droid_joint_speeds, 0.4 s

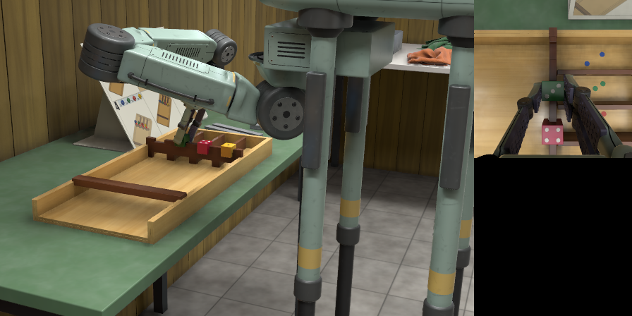R joints -34 107 79 140 93 91 -109, 554 -187 83, 39 1 -92, 2 -100 0, 30. Torso joints 609. Base. Camera -249 1275 543, 39 -87 -30, -91 -41 1

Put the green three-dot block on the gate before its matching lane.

[0.01, -0.02, 0.09, 0.02, 0.08, -0.03, -0.03, 1.00, 0.000, 0.000, 0.000, 0.000]
